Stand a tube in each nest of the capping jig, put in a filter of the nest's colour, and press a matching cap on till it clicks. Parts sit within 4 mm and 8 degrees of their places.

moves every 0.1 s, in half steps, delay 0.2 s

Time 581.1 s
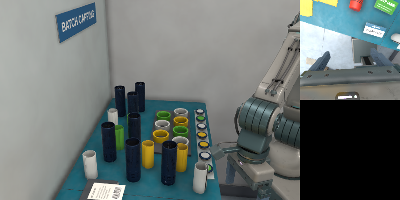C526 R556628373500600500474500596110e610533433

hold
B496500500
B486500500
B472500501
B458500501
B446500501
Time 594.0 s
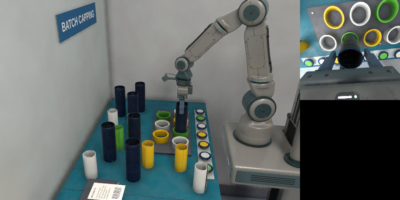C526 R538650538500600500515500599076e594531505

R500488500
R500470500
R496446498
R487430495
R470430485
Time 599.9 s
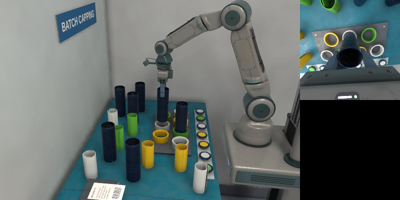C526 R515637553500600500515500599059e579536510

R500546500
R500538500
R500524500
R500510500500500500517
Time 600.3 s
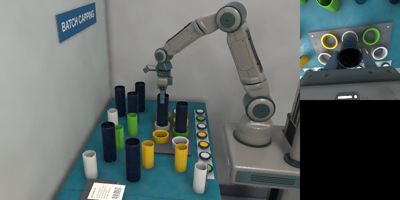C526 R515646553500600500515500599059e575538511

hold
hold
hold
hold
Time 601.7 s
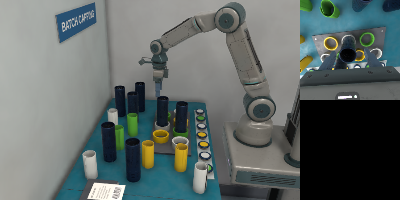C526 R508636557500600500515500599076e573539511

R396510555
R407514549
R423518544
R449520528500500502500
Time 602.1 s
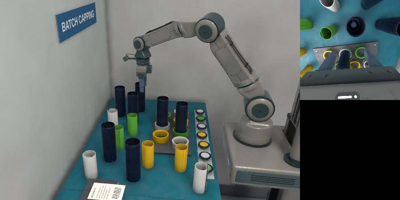C526 R488636568501600500515500599076e556550518

R471520514
R491512505
hold
hold
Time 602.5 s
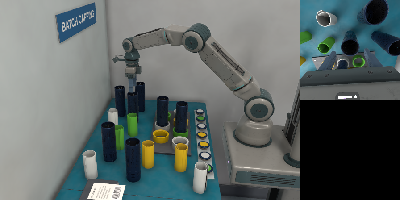C526 R477640574500600500515500599076e546561524

hold
R500512500
R502526500
R502546500
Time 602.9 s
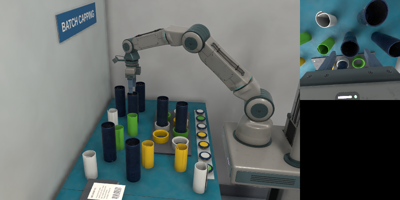C526 R476640574500600500515500599076e546561524

R500554500
R500552500
R500540500500500500478
R500520500
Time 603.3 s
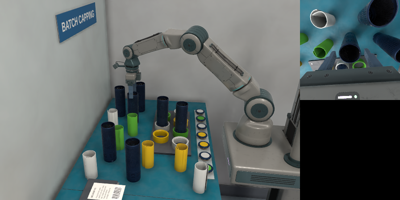C526 R476649574500600500515500599076e545563525

R500508500
hold
hold
R500494500498500500493
R504478500
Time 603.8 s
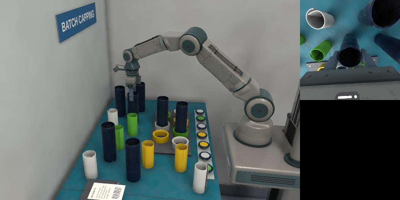C526 R476652574500600500515500599059e544564525

R514452502
R533432506
R558432511
R580442514
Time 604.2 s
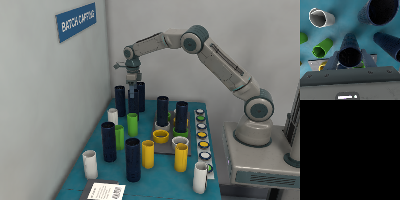C526 R478647575500600499515501599059e545562525

R599456518
R609468521e565446486
R614480523
R613486521
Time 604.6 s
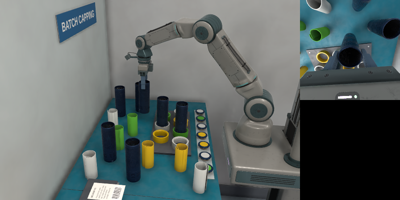C526 R492637577499600500515501599059e557551523

R614490523
R614492523
R613496521
R611500521
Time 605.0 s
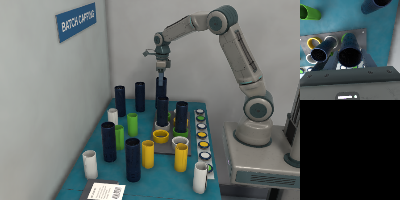C526 R517633582499600500515501599059e570542521

R599506518
R581510516
R554514510
R529516507
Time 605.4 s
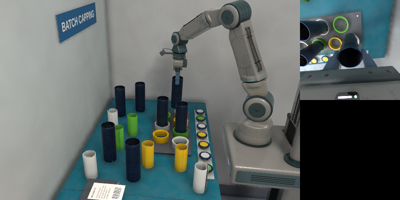C526 R538634586500600500515501599059e582537520

R512512503
hold
hold
hold
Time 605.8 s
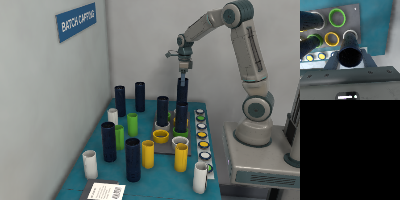C526 R544637588500600500515501599059e584536521

R498512502
R498526502
R498542502
R498546500
R500544500
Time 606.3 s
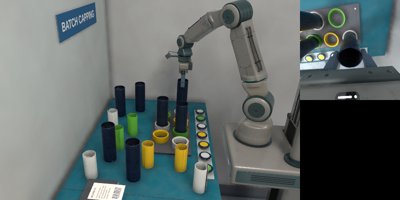C526 R544639588500600500515500599059e583537522

R500538500
R500524500
R500510500500500500517
R500502500
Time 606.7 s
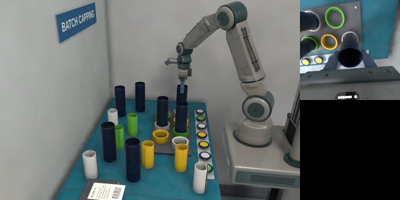C526 R544648588500600500515500599059e579539525

hold
hold
hold
hold
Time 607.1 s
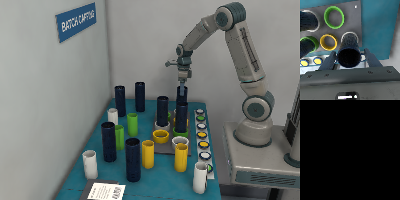C526 R544649588500600500515500599076e579539525

R500486500
R498472500
R494452503
R485444506
R461444515
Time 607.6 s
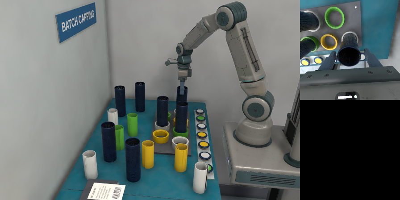C526 R544647588500600500515500599076e580539524

R438456524
R415474532
R402486538
R396496539
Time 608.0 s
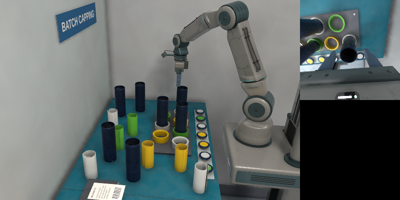C526 R537636591500600500515500599076e579539524

R396500539
R396504539e428560537
R396506541e428568539
R396508539
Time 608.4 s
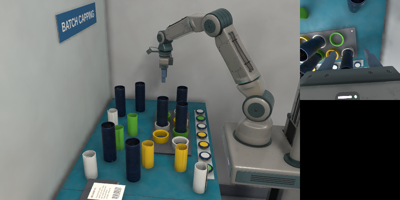C526 R517635598500600499515501599076e566547531

R400510538
R412512535
R427516529
R452518518
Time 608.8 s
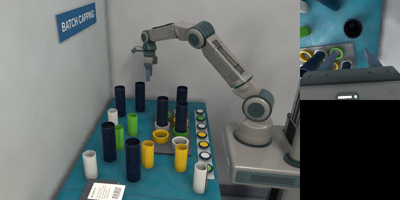C526 R499636605500600499515501599076e552562540

R475516511
R490510503
hold
hold
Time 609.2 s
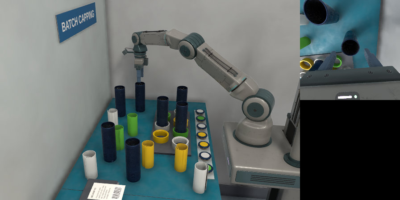C526 R486640610500600499515501599076e546575546

R500498500
hold
R500506500
R502518500
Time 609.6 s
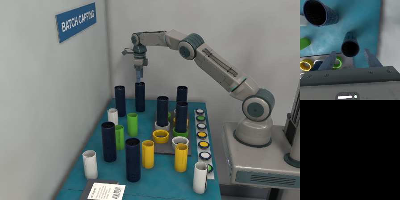C526 R485640610500600499515501599076e546575547

R502536500
R500552500
R500554500
R498546500
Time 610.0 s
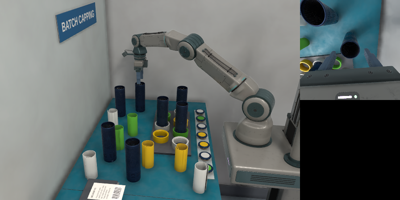C526 R485642610500600499515501599076e546575546

R500530500502500500478
R500516500
R500504500
hold
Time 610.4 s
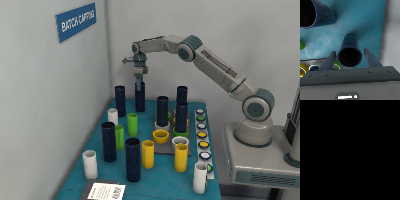C526 R485653610500600500515500599071e544578547

hold
R500502500500500500493
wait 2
R500486500
R504470498
R515450488
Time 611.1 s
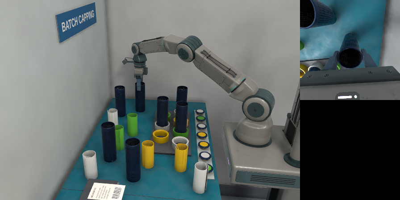C526 R485653610500600500515500599059e544578547

R531442474
R553444453
R573454439
R586466427
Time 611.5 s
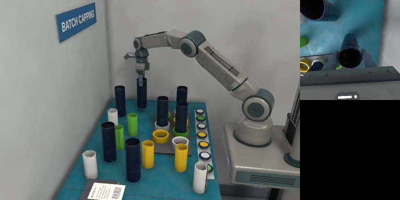C526 R488646608500600500515500599059e547571544

R590476425e564414430
R590484425e567424434
R589486423e571432439
R591486423
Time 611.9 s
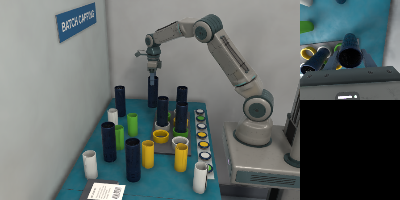C526 R506638593499600500515500599059e559552531

R591488423
R591492423
R588494427
R579500434
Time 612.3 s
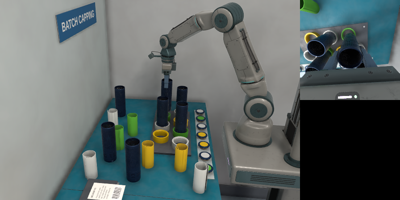C526 R524636577500600501515500599059e574539519

R566504444
R546510462
R528512479
R509510493
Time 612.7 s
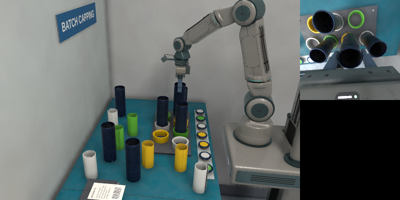C526 R539636565500600500515500599059e591532511

R502504498
hold
R500498500
hold
R500506500
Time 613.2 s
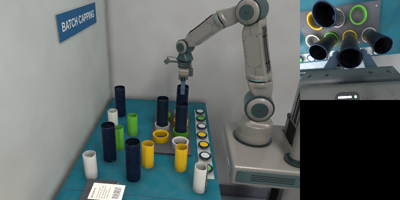C526 R541637563500600500515500599059e594532510

R498520498
R498534498
R498544500
R500546500
R500544500
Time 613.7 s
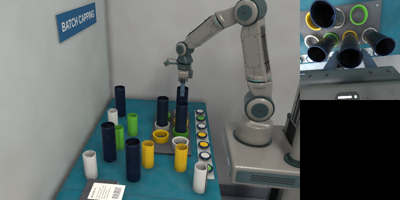C526 R541640563500600500515500599059e592532511

R500532500
R500516500
R500504500500500500517
hold
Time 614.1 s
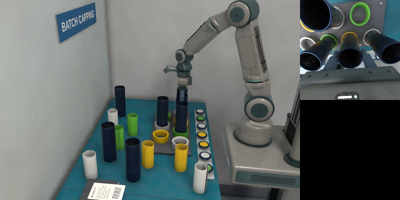C526 R541649563500600500515500599059e586534513

hold
hold
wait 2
R500486500500500502500
R498470500
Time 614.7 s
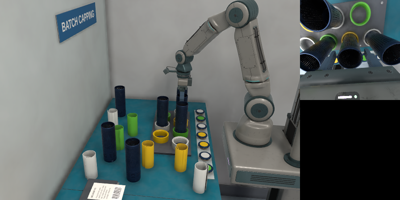C526 R541650563500600500515500599076e586534513

R490450503500502504500
R479438509500502504500
R456438517501502506500
R435448526501502506500
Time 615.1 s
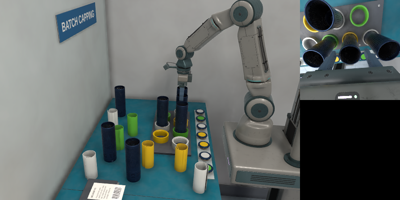C526 R540645563499600500515500599076e589533512

R411464533501502506500
R398476540501502506500
R392486543501502506500
R390492543501502508500
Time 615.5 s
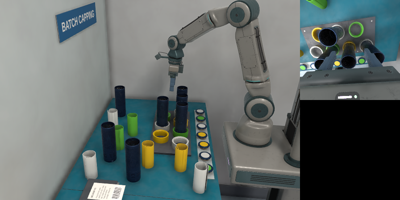C526 R525634569494600501517500599076e587534512

R390498541501502508500
R392500541503502508500
R392504543503502506500
R390506541503502508500e423560531
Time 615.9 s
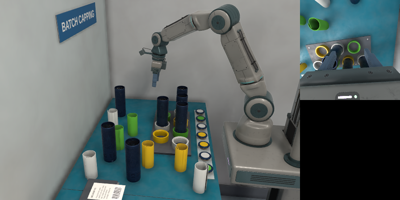C526 R504632577490599501518500598076e571541518

R390508543501502508500e424568535
R390510543501502508500
R392512543501502508500
R396514541503502508500
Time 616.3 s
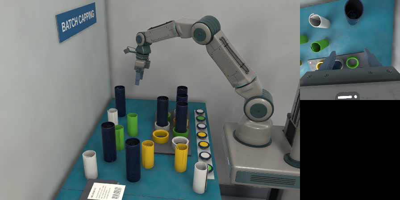C526 R482633585486599502519500598076e556553525

R408516535503502508500
R423520529
R448520520501500506500
R469516514
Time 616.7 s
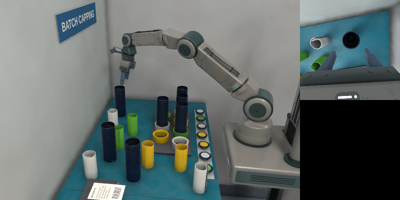C526 R464636592482598504521500598076e543570535

R489508505
R496502502
hold
hold
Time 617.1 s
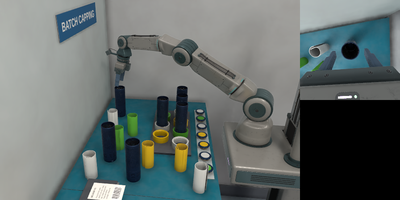C526 R457640595480598504521500598076e539580540

hold
R500514500
R500528500
R500548500
R500556500
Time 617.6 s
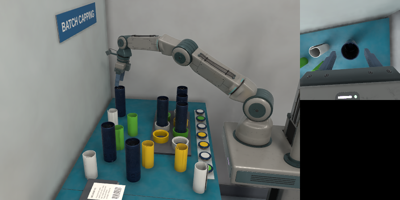C526 R457640596480598504521500598076e539580540

R500552498
R500540498500500500478
R500522500
R500510500
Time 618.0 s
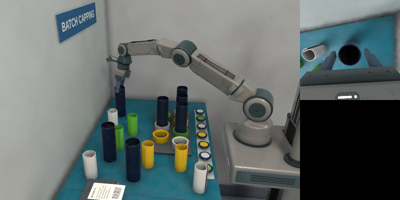C526 R457650596480598504521500598076e537582539

hold
hold
R502496500500500500493
R508480499500500500504
R529464492
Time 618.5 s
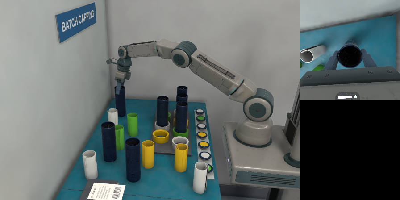C526 R456652595479598504521500598059e537582539

R556454483
R584456476
R601460472
R611464470e571402453
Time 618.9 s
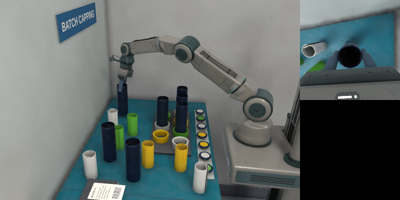C526 R462647594479598504521500598059e541573537

R613468468
R613472466
R613474468
R615476468
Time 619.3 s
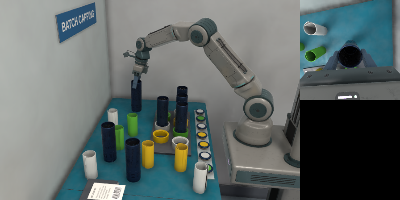C526 R483640588479598505521500598059e555554528

R611480468
R599490472
R582498478
R555506485
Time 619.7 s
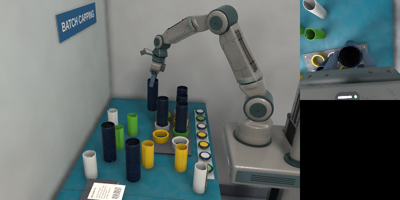C526 R505635582479598505521500598059e572541521

R531510492
R512510497
hold
R500500500
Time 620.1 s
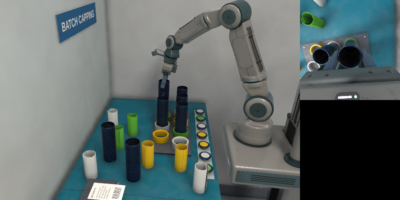C526 R518636578479598504521500598059e581536518

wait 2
R500512500
R498528500
R498542500
R500546500
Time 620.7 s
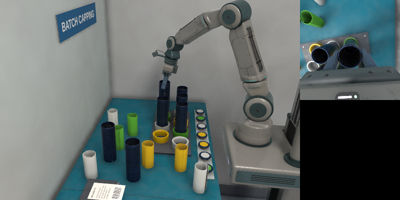C526 R518637578480598504521500598059e581536518

R500544500
R500538500
R500524500
R500510500500500500517
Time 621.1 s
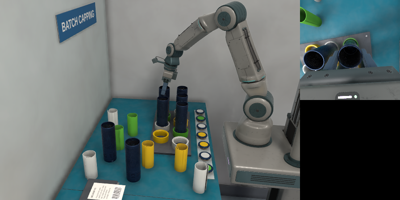C526 R518646578480598504521500598059e577538520

hold
hold
hold
hold
